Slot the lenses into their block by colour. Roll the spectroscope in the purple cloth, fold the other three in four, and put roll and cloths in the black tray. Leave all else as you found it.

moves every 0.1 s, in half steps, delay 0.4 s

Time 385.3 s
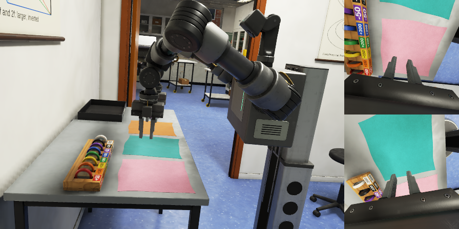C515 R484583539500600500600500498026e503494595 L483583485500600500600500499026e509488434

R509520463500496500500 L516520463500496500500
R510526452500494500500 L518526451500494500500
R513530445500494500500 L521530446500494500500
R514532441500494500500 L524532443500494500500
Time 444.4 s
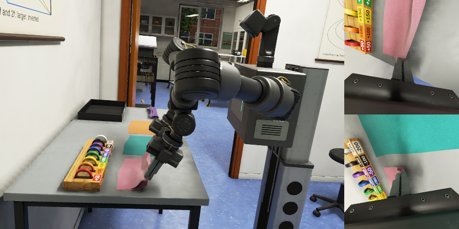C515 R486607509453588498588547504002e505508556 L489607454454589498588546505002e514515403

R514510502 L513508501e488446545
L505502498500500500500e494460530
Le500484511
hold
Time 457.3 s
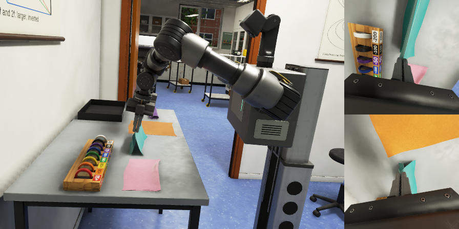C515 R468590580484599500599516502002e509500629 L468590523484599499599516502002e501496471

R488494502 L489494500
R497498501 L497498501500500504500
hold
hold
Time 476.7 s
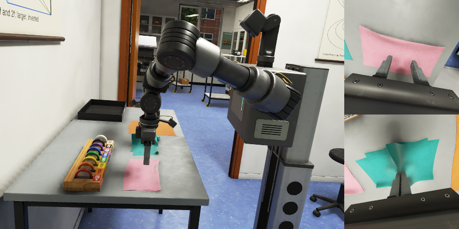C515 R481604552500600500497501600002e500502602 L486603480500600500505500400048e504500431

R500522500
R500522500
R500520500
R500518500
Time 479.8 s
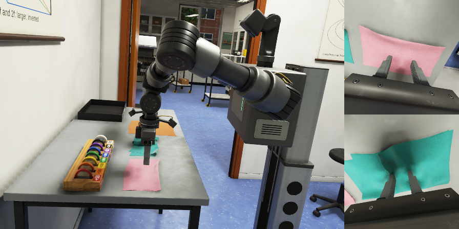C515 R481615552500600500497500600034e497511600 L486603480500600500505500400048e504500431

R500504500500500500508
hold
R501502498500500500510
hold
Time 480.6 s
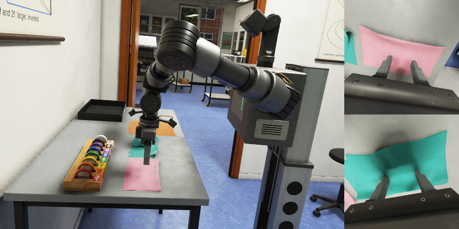C515 R481615552500600500497500600068e497511600 L486603480500600500505500400048e504500431

R500492500
R500484500
R500478500501498498500
R501476498501498498497
R495478491
R493480486498500499493
R489484480
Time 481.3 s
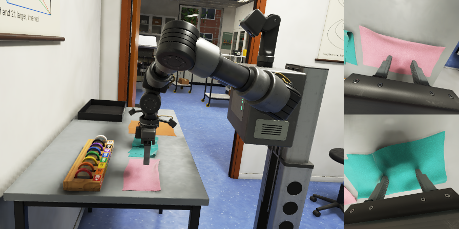C515 R481614552500600500497500600069e498510600 L486603480500600500505500400048e504500431

R487486479500500500496
R487488479
R489488480
R489488480
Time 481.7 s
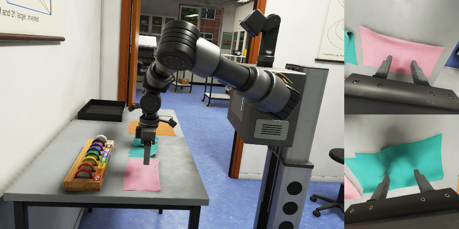C515 R480609550501600500496500600062e498507600 L486603480500600500505500400048e504500431

R492490483
R495494491
R499498497500500500497
hold
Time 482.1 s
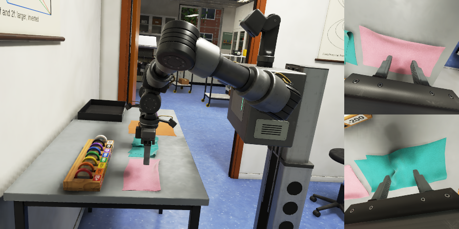C515 R478606546501600500496500600058e498506595 L486603480500600500505500400048e504500431

hold
hold
R500500500
hold
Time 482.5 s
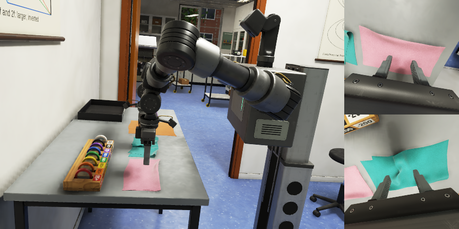C515 R476605543501600500496500600058e499505593 L486603480500600500505500400048e504500431

hold
R495506502500500500504
R490512504500500500508
R484514506
R484514506499500502511
R487514505499502502500
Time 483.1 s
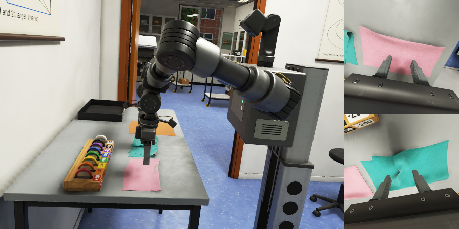C515 R476605543501600500496500600055e499505593 L486603480500600500505500400048e504500431

R487516505
R492518503
R497520501
R499520502
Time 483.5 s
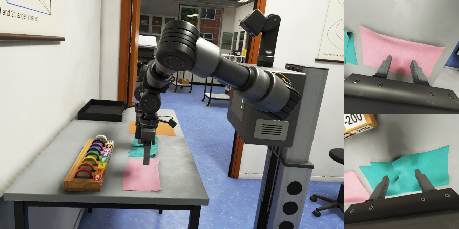C515 R473608545500600500496500600066e498508593 L486603480500600500505500400048e504500431

R500518500
R500512500
hold
hold
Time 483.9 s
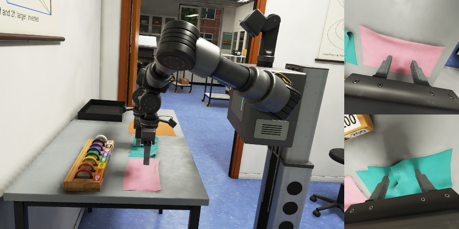C515 R471612545500600500497500600066e497511593 L486603480500600500505500400048e504500431

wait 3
R500504500
R500508500
R502508501
R500504500
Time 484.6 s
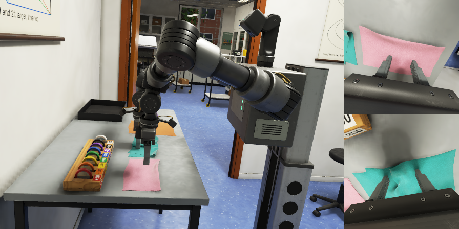C515 R471614545500600500497500600066e496513593 L486603480500600500505500400048e504500431

R500504500
hold
hold
R501502498500500500506
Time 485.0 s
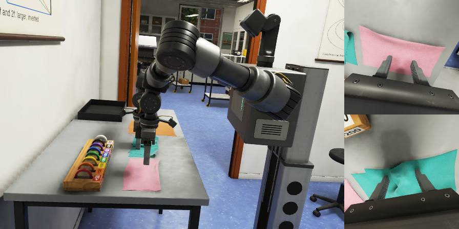C515 R471615545500600500497500600066e496513592 L486603480500600500505500400048e504500431

R502502496
R501502494500500500510
R501502494
R501502494500500500506
R501502492
R501502492500500500506
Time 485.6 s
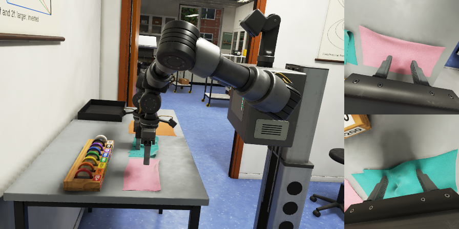C515 R471615545500600500497500600072e496514592 L486603480500600500505500400048e504500431

R501502494
R501502494500500500506
R499502493
R499502493500500500506
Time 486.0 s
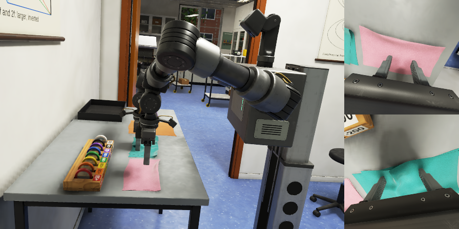C515 R472615544500600500497500600084e496514591 L486603480500600500505500400048e504500431

R501502492
R501502492500500500507
R501502494
R501504494
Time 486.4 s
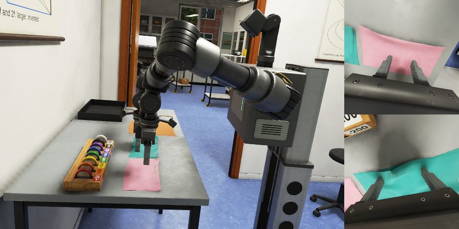C515 R472615542499600500497500600095e496514590 L486603480500600500505500400048e504500431

hold
R501502498
hold
hold
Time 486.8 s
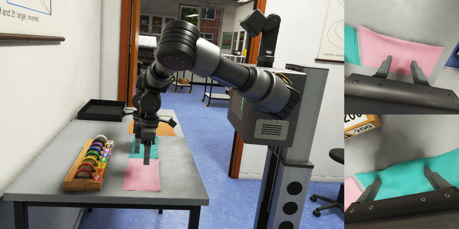C515 R472615540499600500497500600108e496514588 L486603480500600500505500400048e504500431

R504490502501500498497
R507480503499500497493
R513476505
R519478506500500500493
R525482508
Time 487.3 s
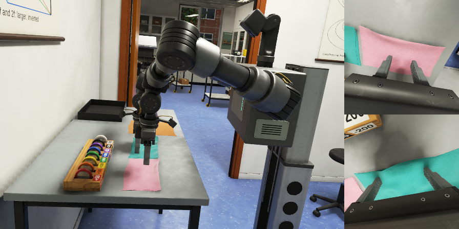C515 R472615540499600500497500600108e496514588 L486603480500600500505500400048e504500431

R530486511501500498493
R530488511
R530488511500500500493
R532492511
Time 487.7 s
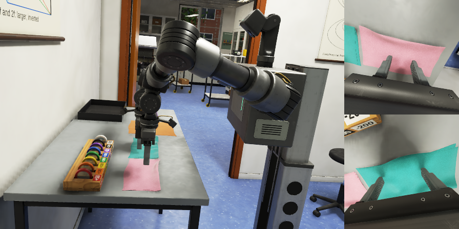C515 R474611541500600500497500600094e497511590 L486603480500600500505500400048e504500431

R534496512500500500493
R533498510
R533500510500500500493
R530502511
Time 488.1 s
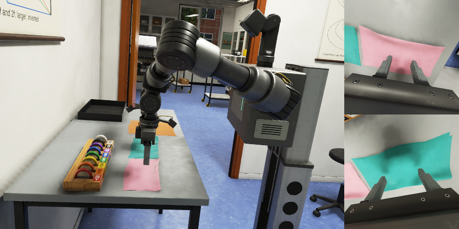C515 R481608543500600500497500600080e498508594 L486603480500600500505500400048e504500431

R525502508500500500493
R516502504
R504502502501500498493
R500500500
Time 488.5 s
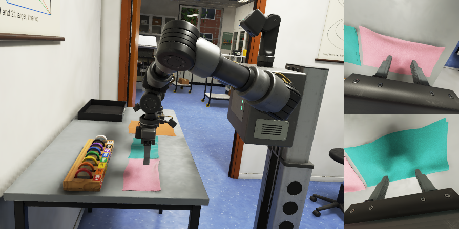C515 R488607545500600500497500600066e498507598 L486603480500600500505500400048e504500431

R500500500500500500496
hold
hold
R500506500
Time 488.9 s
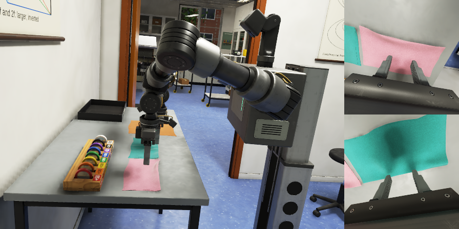C515 R491608546500600500497500600052e498507599 L486603480500600500505500400048e504500431

R500514500500498500500
R499520497
R499520497e497508492
R500518500
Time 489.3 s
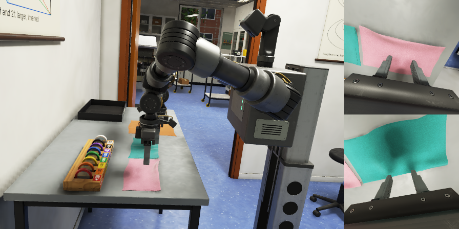C515 R491608546500600500497500600048e498507599 L486603480500600500505500400048e504500431

R500514500
R500510500
hold
hold
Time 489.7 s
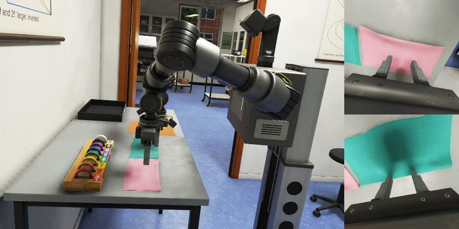C515 R491612546501600500496500600048e497510598 L486603480500600500505500400048e504500431

hold
hold
R500506500
R500512500
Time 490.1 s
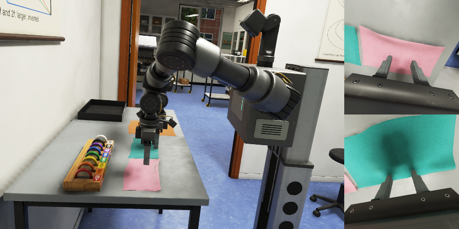C515 R491614546500600500496500600048e497511597 L486603480500600500505500400048e504500431

R500510500
R500506500
R500506500
hold
R500506500500498500500
hold
